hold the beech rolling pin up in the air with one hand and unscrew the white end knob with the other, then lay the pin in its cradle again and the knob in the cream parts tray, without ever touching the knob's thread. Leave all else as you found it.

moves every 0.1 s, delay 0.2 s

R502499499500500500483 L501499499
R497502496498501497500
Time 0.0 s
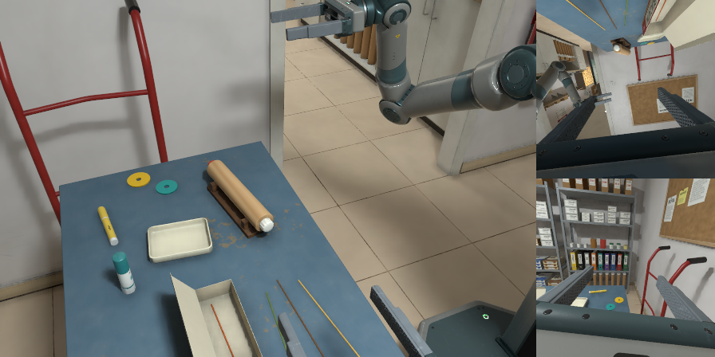C538 R507591501403507476477508597128e598663542 L523630346466507594406498466128e620665292

R489509491494504493471
R478518482489507487500 L502499500
R470528473485510481491
R469534464482513477500
R474538458481515476500
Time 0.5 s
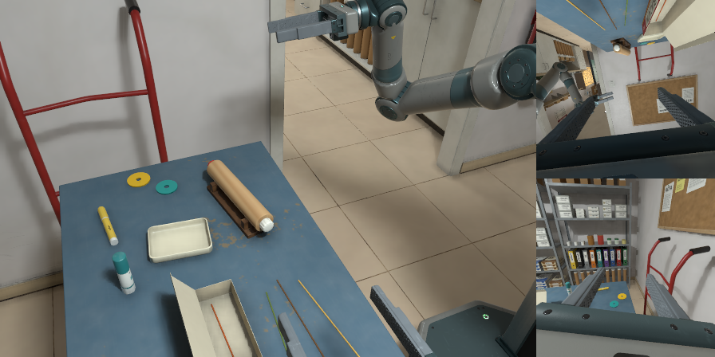C538 R502595498403514480482518597075e595660543 L523630346466507594406498466128e620664292

R482540453481517477500
R492542449481518478500e442482464
R500543446482519478500e439491450
R507542446483519480500e445490451 L501499499
R512540448485519481500e454479462
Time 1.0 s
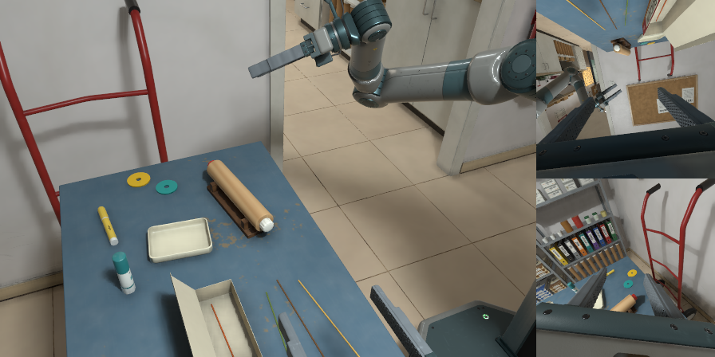C538 R493612480409542494514544589075e575647538 L523631346466507594406498466128e621665292

R515536454487518484500e465463481
R514533460488517485500e471449494
R513531466489516487500e476444498
R510534468489517487500e477449494
R507543466489519486500e476462482
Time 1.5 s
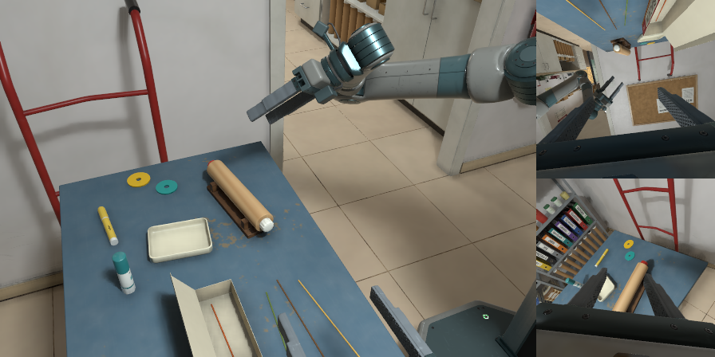C538 R497627460422562506547553570075e557637525 L523631346466507594406498466128e621664292

R501550468490519486496e478476477
R492553478492514489500e488487486
R485548490495508493500e497493498
R485538499e503499505
R488526502e504503506
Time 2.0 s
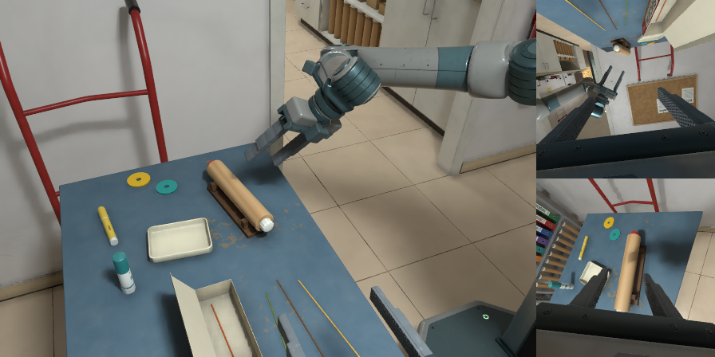C538 R497646448436576515571550549071e548622518 L522631346466507594406498466128e621665292

R494514501
R497506500
hold
hold
hold
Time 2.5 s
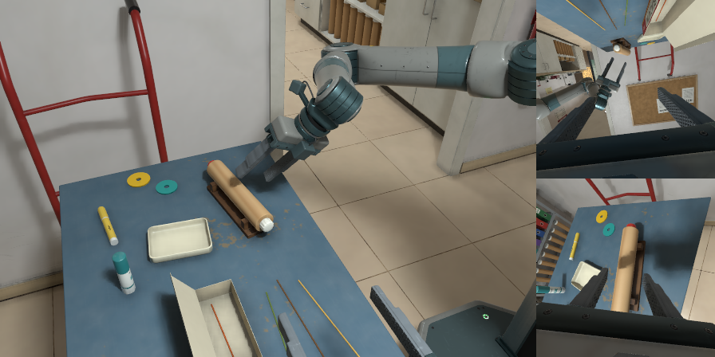C538 R493655449438577514573550547071e549622520 L523631346466507594406498466128e620665292

hold
hold
R502497500
R503497500
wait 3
R496506499500500500495
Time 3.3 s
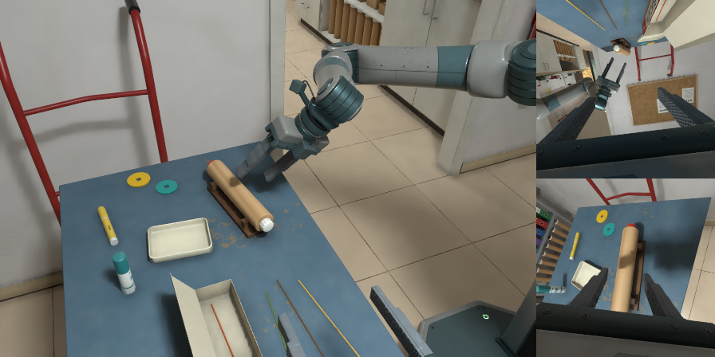C538 R493655449438577514573550547071e549622521 L523631346466507594406498466128e620665292

R491514499500500501490
R485524500
R482529501
R480529502
R481526503500500500500
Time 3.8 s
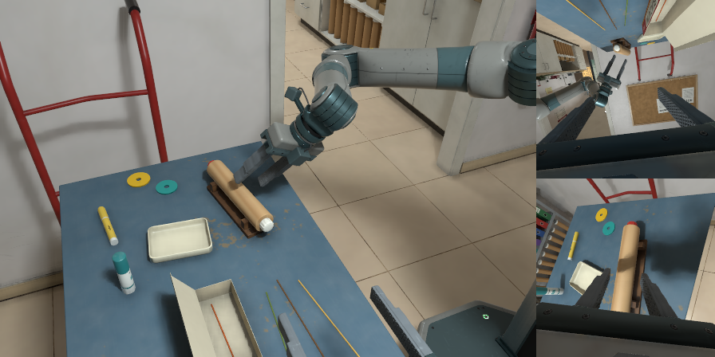C538 R489660448438577514573550547061e549624520 L523631346466507594406498466128e620665292

R484520503
R488515503500500500497
R493509502500500501497
hold
hold
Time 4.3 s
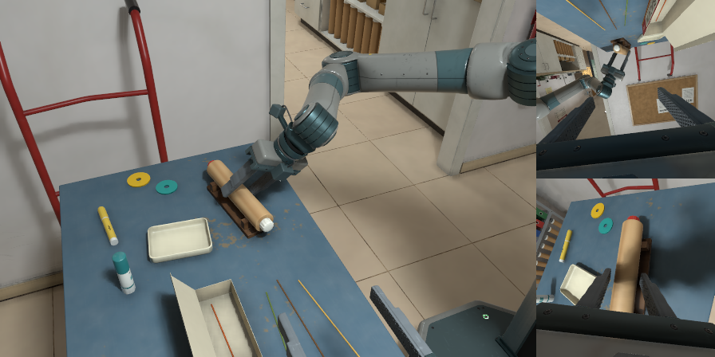C538 R482669450438577514573550547059e550628520 L523631346466507594406498466128e620665292

R500500500500500500460
R500500500500500500460
R500500500500500500490
R500500500500500500490
R500500500500500500490
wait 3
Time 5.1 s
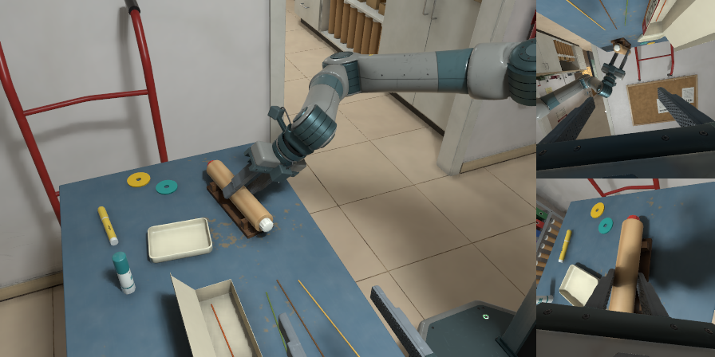C538 R482670450438577514573550547044e550629520 L523630346466507594406498466128e620665292

hold
R501490500 L498498506497502508487
R501478500e496489498 L494497512494503517462
R502461497498503501500e492484494 L488496521489506529500
R506449492496507503500e488483488 L484494527486508538474
R511442482492515505500e481487474 L481494532483509546500
R516443473488521507500e476486461 L478493535482510551488
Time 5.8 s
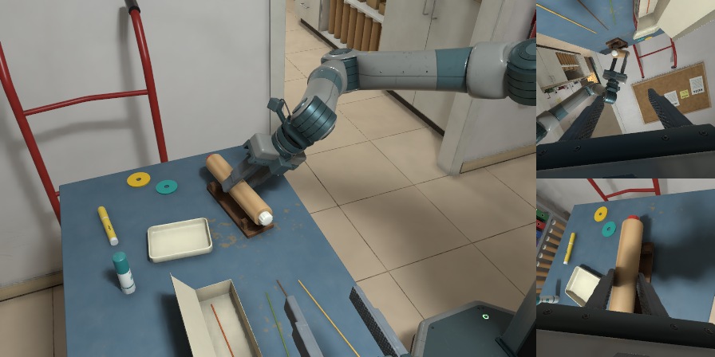C538 R482663449438577514573551545044e549626520 L520630350469508595407476471075e617664294

R518448468486525508500e474484455 L477494537482511554500
R518455468486525508500e476471461 L477493537483511554500
R516464474489521507500e480460469 L478494537483512554500
R512472481492516506500e485457478 L478493538484512555497
R508482489495509503500e492470488 L477494542485513554500
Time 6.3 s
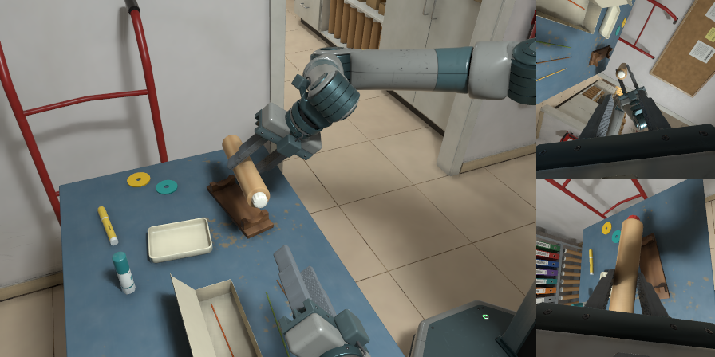C538 R487643439436574521577563513044e541619507 L510628365477511597446416497051e604658306

Re497484495 L476496547486512551497
L480499550489509539500
L485503551493506526500
L491505543496503513500
L494504533
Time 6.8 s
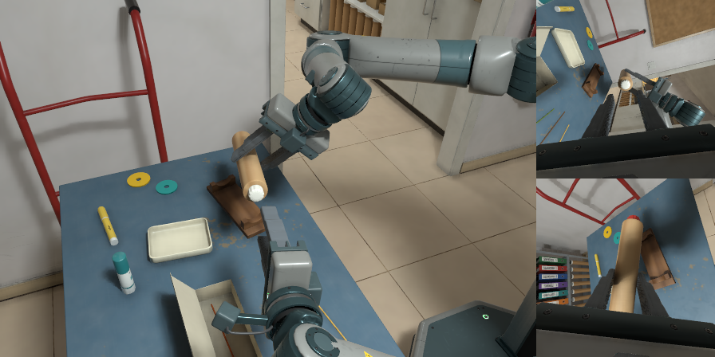C538 R489637435436573523575566501044e538607502 L500626383484516597513403519045e591647319

L498502520
hold
hold
R502498499
hold
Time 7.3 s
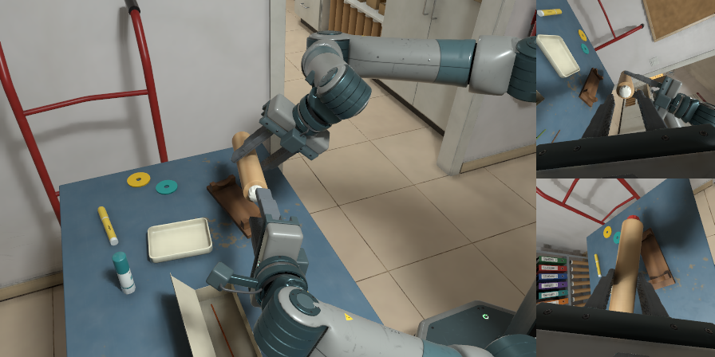C538 R489638435436573523575566501044e537607502 L498628395484518597521404521045e588646326

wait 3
R502498499 L503498499
R502498498 L504497499
hold
hold
L502499499
hold
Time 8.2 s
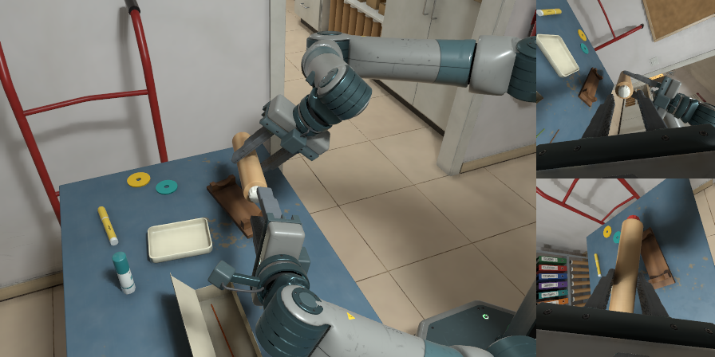C538 R490638435436573523575566501044e537607502 L498628395484518597521404521045e589646326

hold
L500501507500499500496
L498504515500499500494
L497505522
L497505522
L498503520
L499502516
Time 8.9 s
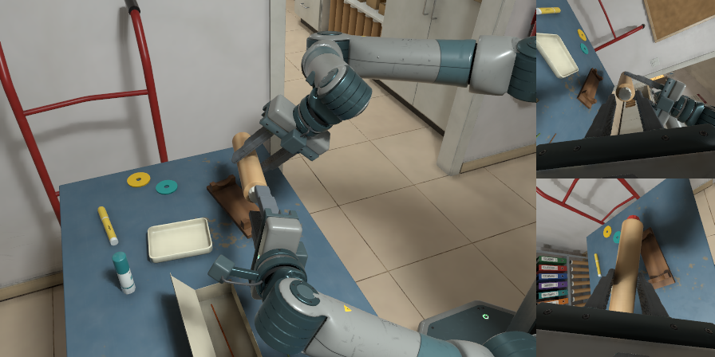C538 R490638435436573523575566501044e537607501 L497629399483518597520404521039e588647328

L500500511
hold
hold
L502499499500500501477
hold
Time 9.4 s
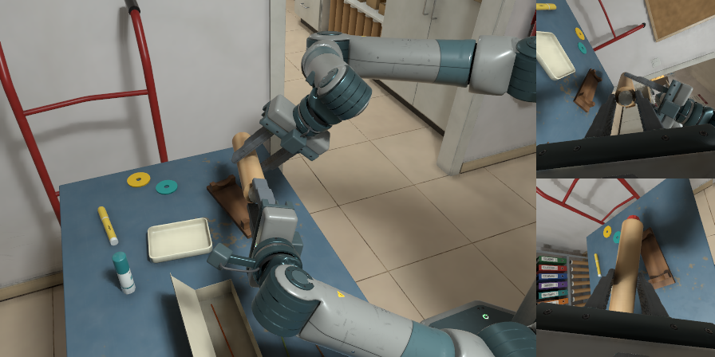C538 R490638435436573523575566501044e537607501 L496630405483518597520404521039e588647332

hold
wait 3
L501498499501499495500
L501498499502498488500
L501498499504495474500
L502498499507493461500
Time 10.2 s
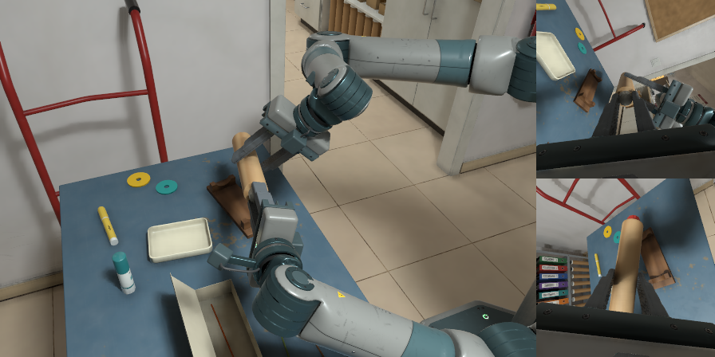C538 R490638435436573523575566501044e537607501 L496631405483518597520404521026e588647332

L502499499509490447500e499499501
L502499499511488438500
L502499499512487433500
L502498499512487431500
L502498499512487430500
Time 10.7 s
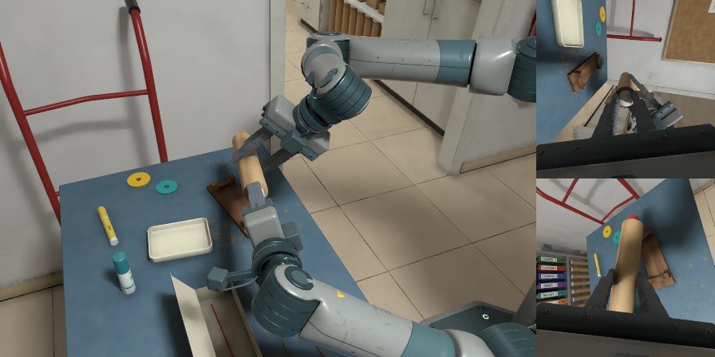C538 R490638435436573523575566501044e537607501 L496631405483518597464407511026e588647332

L501498499512487430500
L501499499512487430500e499497500
L501499499512487430500
L502499499512487430500
L502498499512487430500
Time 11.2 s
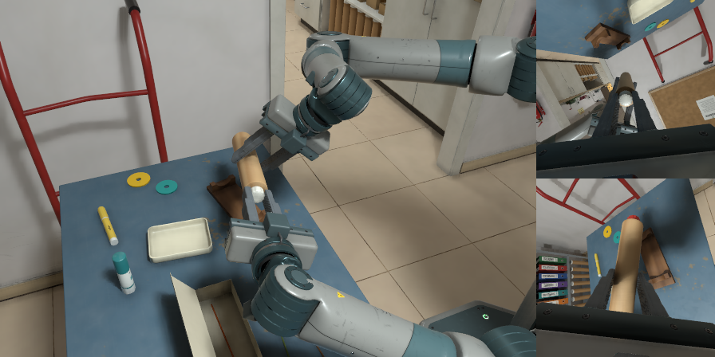C538 R489638435436573523575566501044e537607501 L496630405484518597403480487026e588646330

L502498499512486431500
L502498499512487431500e499498499
R502497500499501501500 L501498499512487430500
L501498499512487430500
L501499499512486430500
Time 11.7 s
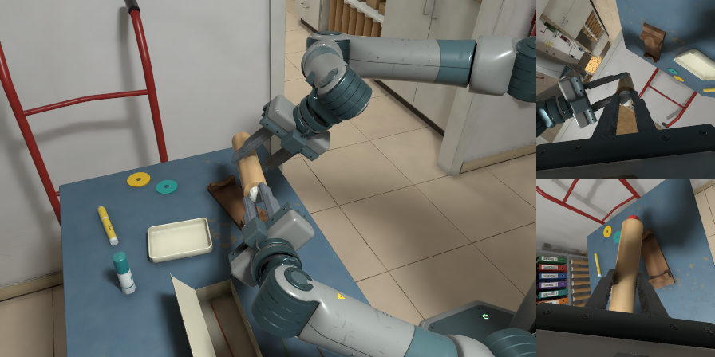C538 R490638435436573523575566501044e537607501 L496630405484518597435572476026e588646328

L502499498512486430500
R502498499 L502499498512486430500e500499497
L502499498512487430500
L501499499512487430500
L501499499512487430500
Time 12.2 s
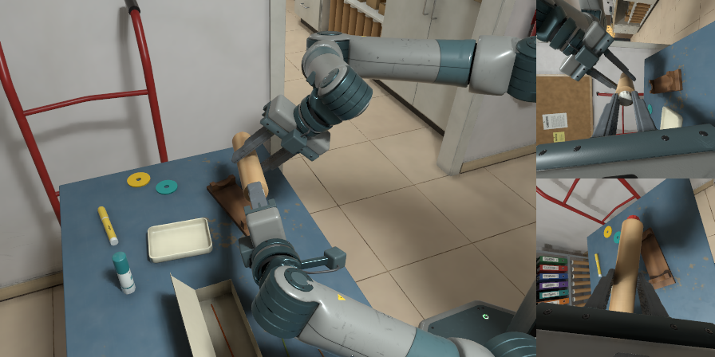C538 R490638435435573523575566501044e537607502 L496630404484517597531594488026e588645327

L501498499511487430500
L502498498511487430500e499496496
L502498498512487430500
L502499498512487430500
L502498498512487430500
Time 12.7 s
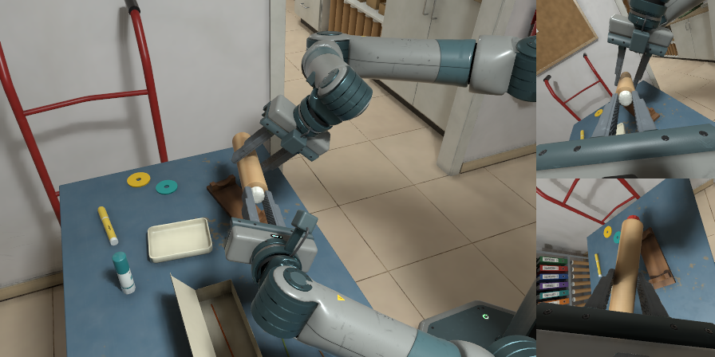C538 R490638435435573523575566500044e537607502 L496630404484518597596524512026e588643324

L502498497511487433500
L502498497509490448500
L502498497506493466500
L502499498504496479500
L502499498503497485500
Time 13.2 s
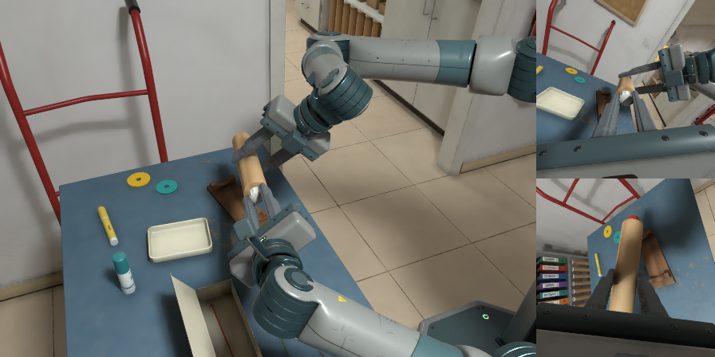C538 R490638435435573523575566501044e537608501 L496630404483518597571434524026e588642321

L502498498503497486500e498491492
L503496500503498487500e499477479
L502497498502498487500e499463469
L502498497502497487500e497458469
L502499497502497487500e496460476
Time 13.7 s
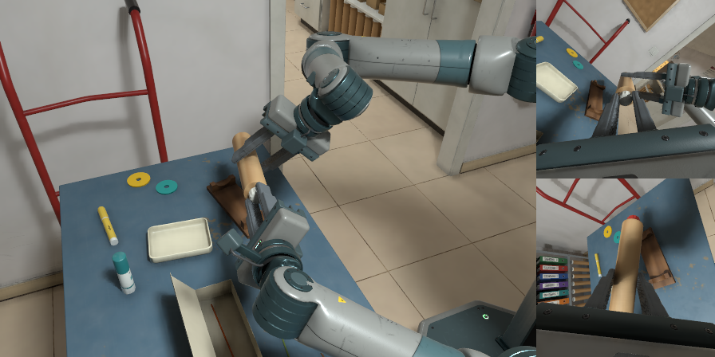C538 R490638435435573523575566501044e537607501 L496630404484517597552418524026e588639318

L502499497503497486500e497462481
L502498498503497482500e496455485
L502498498504496477500e495447488
L502498497504495475500e493442493
L501498496503496481500
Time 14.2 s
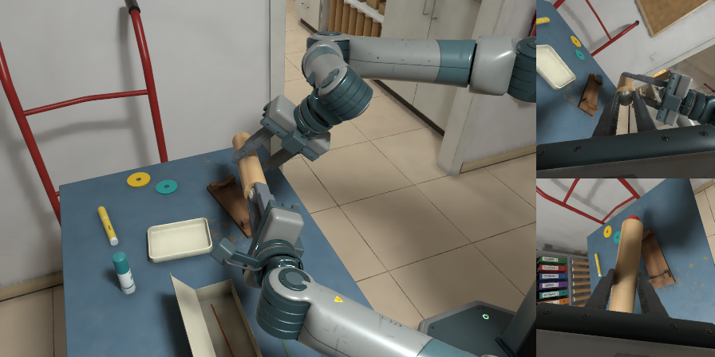C538 R490638435435573523575566501044e537608501 L497630404483517597532408522026e587623307

hold
L501498497501499496500
L501499497
hold
hold
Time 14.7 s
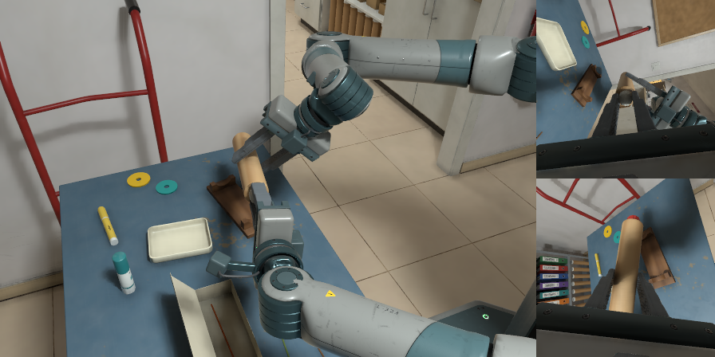C538 R490638434435573523575566501044e537608501 L496630404483518597508402519026e586608305

L502498500500500500500
hold
hold
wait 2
L502499499500500500500
hold
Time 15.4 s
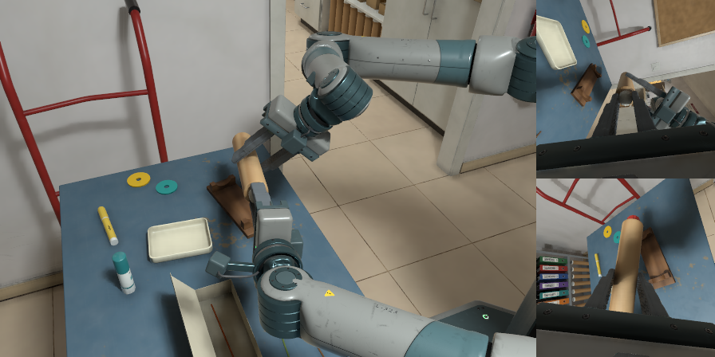C538 R490638435435573523575566500044e537608501 L496630404484518597506402519026e586607305

hold
hold
L502498498500500503513
L502498497499501508500
L502499498497503517500e500502502
L502499500495505528500
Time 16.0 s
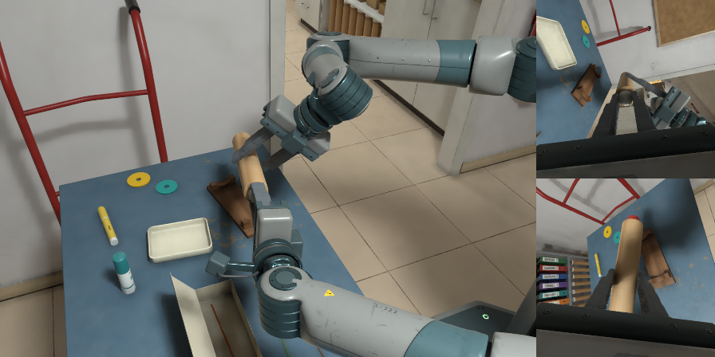C538 R490638435435573523575566500044e537608501 L496630404483518597507402519039e586607305

L501498501493508544500
L501498501491510557500
L501499500489512566500
L502499500488512569500
L502499500488513571500
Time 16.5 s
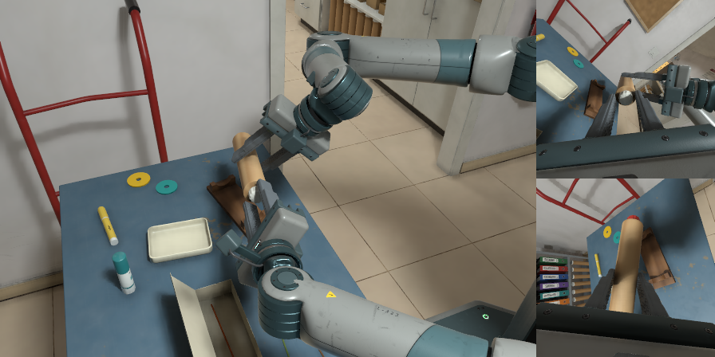C538 R490638435436573523575566500044e538607502 L496630404483518597550417524039e586610305

L502499500488513571500
L502499499488513571500
L502498499489513571500
L502499500489513571500
L502499500489513571500
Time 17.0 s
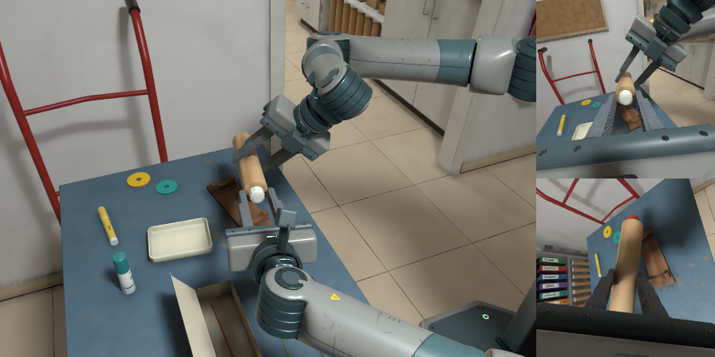C538 R490638435436573523575566500044e537607502 L496630404483518597598512515039e587618306

L501499500488512571500
L501498499488512570500
L501498499488512571500
L502499499488513570500
L502499500488513571500
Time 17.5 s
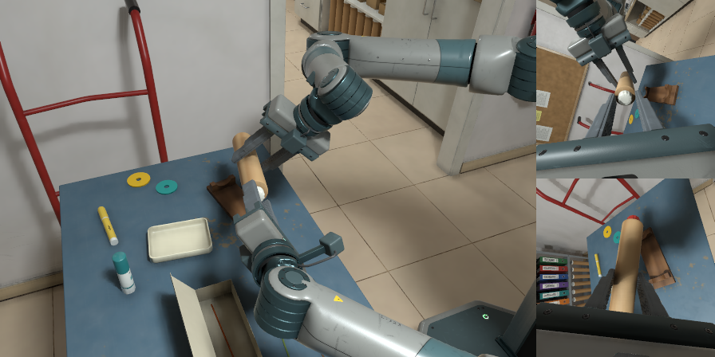C538 R490638435436573523575566500044e537607502 L496630404483518597550586493039e587626309

L502499500489513571500
L502498500489513571500
L502498499489513571500
L502498500488513571500
L502499500488512571500
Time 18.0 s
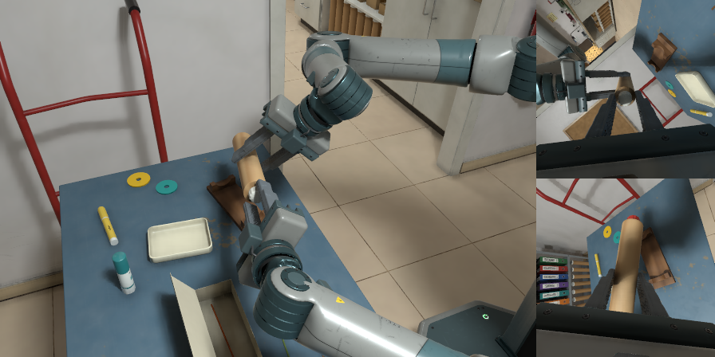C538 R490638435436573523575566500044e537607502 L496630404483518597444579476039e588632312

L502499500488512570500
L502499499488513570500
L502498499488513570500
L502499500488513571500
L501498500488513571500
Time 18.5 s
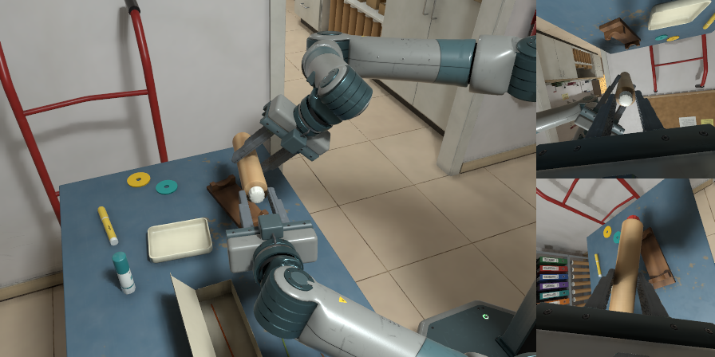C538 R490638435436573523575566500044e537607502 L496630404483518597402490485039e588637316

L502499500488513571500
L502499499488513571500
L502499499488513570500
L502498499489511563500
L501498500491510553500
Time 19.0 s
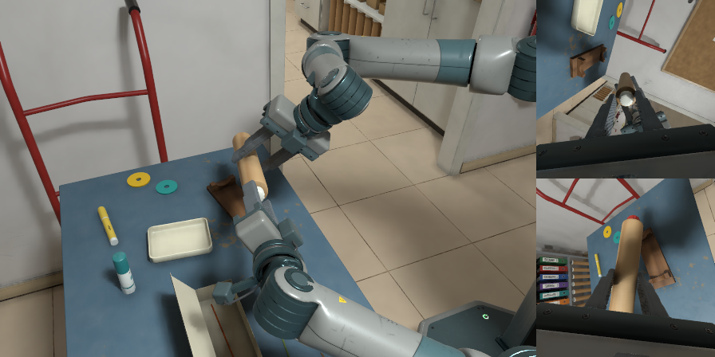C538 R490638435436573523575566500044e537607502 L496631404483518597457410509039e588640320

L502498500494507538500
L502499500496505524478
L502499499498502512500
L502499499499500504500
L502499499501499496500
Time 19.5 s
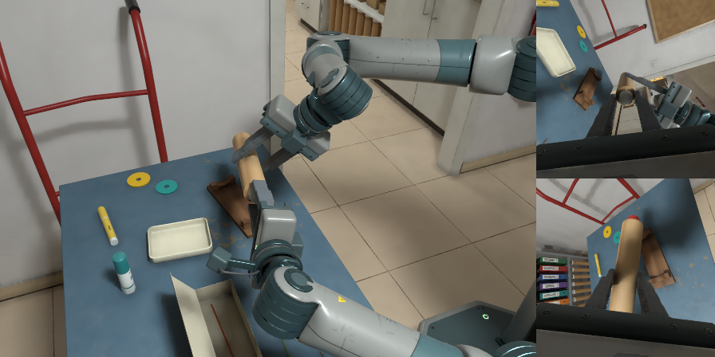C538 R490638435436573523575566500044e537607502 L496630404484517597519404520027e588642322

L501499499502498488500
L501499499504495475500
R501497499500500500500 L501498499506493462500
L502498499509490448500
L502498499510489438500
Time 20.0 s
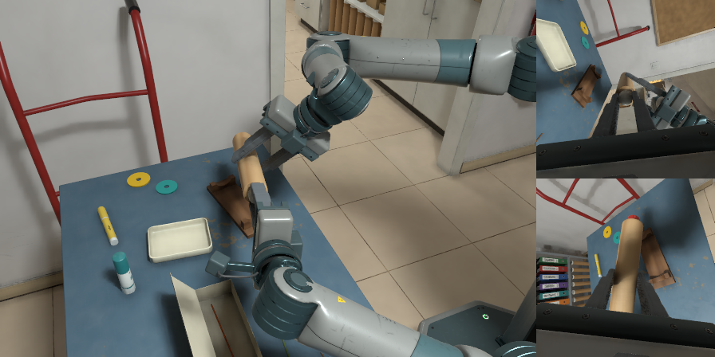C538 R490638435436573523575566500044e537607501 L496630404483517597503402518026e588642322

L502499499511488433500
L502499499512487431500
R502498500 L502499499512487430500
L502499499512487430500
L502498499512487430500
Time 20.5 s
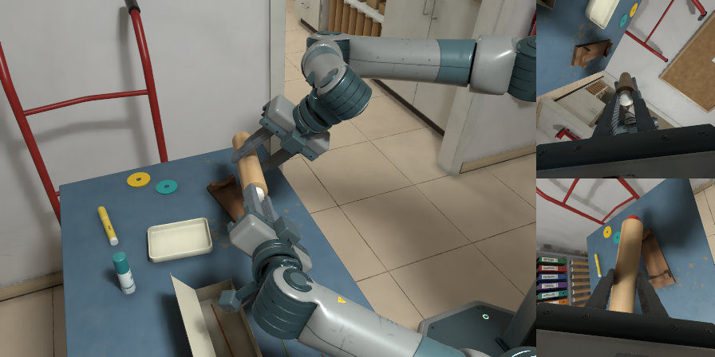C538 R489638435436573523575566501044e537607501 L496630404483518597431428501026e588639319

L502499499512487430500
L502498499512487430500
L502498499512487430500
L502498499512487431500
L501498499512487431500
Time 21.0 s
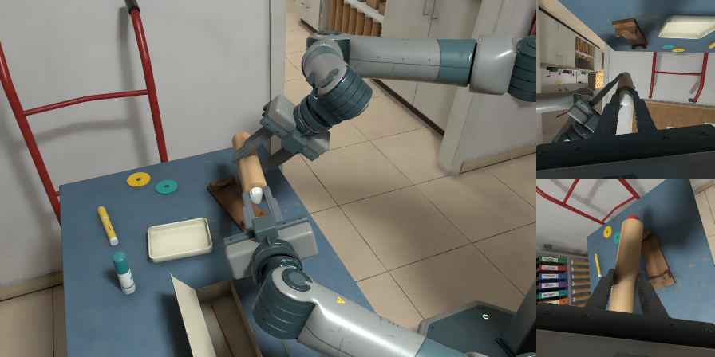C538 R490638435436573523575566501044e537607502 L496630404484518597407531479026e588636315

L501499499512487430500
L501499499512486430500
L502499499512486430500
L502498499512486430500
L502498499512487430500
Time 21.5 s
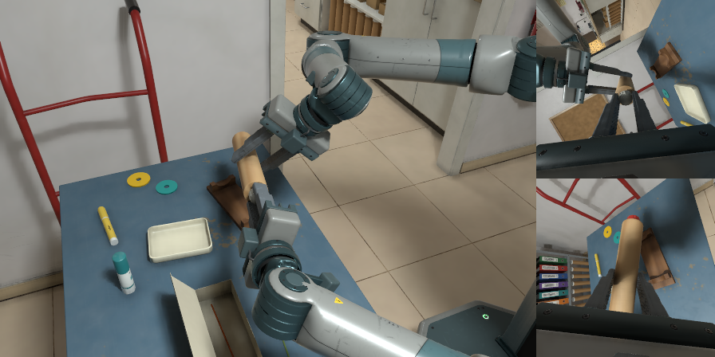C538 R489638435436573523575566501044e537607502 L496630404484517597481596480026e588631312

L502498499512487430500
L502498499512487431500
L502499499511487431500
L501498499512487430500
L501498499512487430500
